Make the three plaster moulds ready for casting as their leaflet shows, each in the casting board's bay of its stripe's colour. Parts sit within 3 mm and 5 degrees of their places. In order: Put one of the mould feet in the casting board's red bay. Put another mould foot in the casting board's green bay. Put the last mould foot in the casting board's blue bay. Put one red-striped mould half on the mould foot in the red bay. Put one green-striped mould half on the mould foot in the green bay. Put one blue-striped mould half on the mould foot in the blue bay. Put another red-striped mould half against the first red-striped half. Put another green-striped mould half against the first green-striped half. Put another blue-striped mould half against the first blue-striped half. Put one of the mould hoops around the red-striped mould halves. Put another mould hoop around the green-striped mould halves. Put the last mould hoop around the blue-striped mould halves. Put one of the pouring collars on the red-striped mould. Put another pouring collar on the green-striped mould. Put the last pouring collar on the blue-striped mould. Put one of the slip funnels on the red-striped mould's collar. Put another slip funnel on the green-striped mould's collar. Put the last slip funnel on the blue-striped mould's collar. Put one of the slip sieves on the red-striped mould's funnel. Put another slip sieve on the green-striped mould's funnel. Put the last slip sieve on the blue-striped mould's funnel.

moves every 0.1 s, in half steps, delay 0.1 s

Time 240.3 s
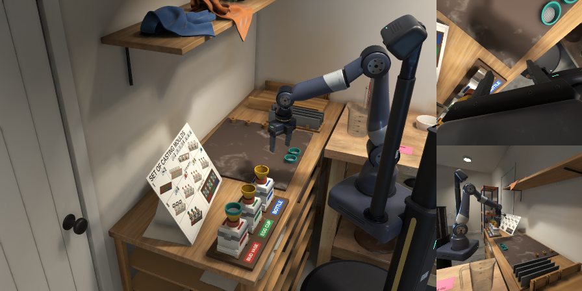C531 R565728628498600502585501553074e637628607

R556552609498526498500
R551558604498524498500
R549566596500522498500
R537568576500514500500
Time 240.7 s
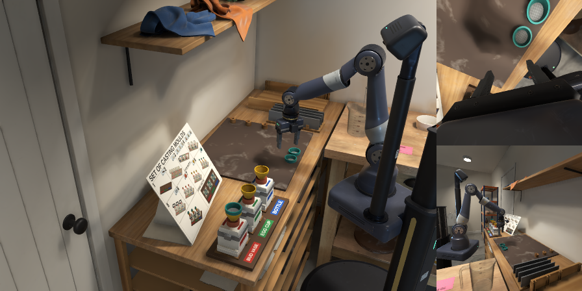C531 R577740650500600500594500535074e633630616

R528566553500508500500
R515554532502504500500
R507538515502502500500
R503520503
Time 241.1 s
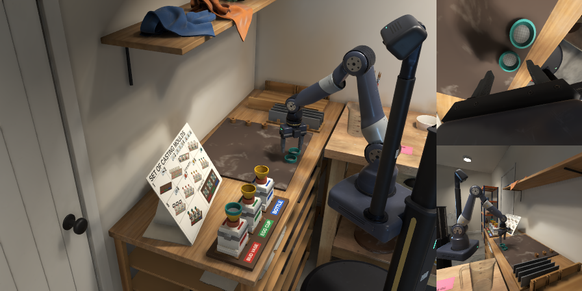C531 R582753660500600500596500530074e627634624

hold
hold
hold
hold
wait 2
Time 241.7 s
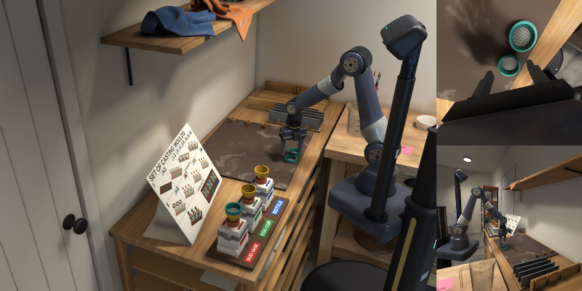C531 R582755660500600500596500529074e627634624

hold
R501512496
R501526494
R501532496
R502530500
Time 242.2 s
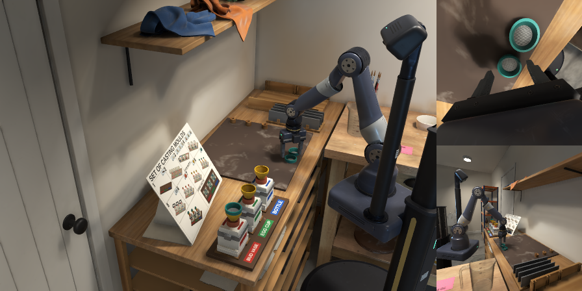C531 R582759659500600500596500529074e624636626

R502522502
R502512500
R502504500
hold
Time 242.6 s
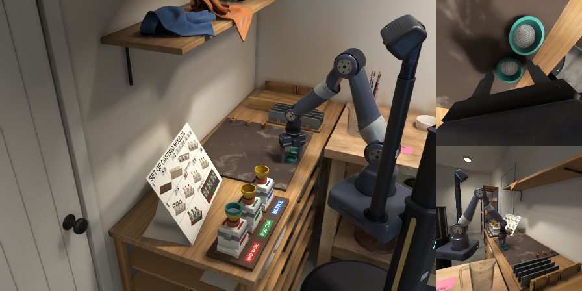C531 R582763659500600500596500529074e622637627

hold
hold
R502498500500500500460
R502498500500500500460
R502498500500500500460
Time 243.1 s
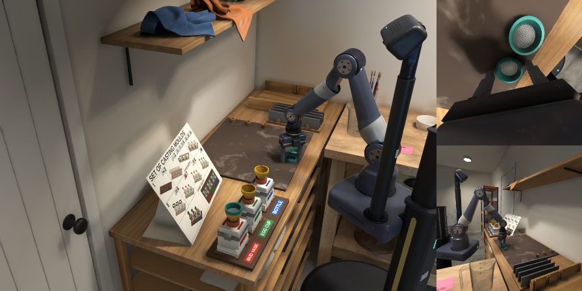C531 R582763659500600500596500529061e622637627

R502500500500500500460
R502500500500500500490
R502500500500500500490
R502500500500500500490
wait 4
R500482498
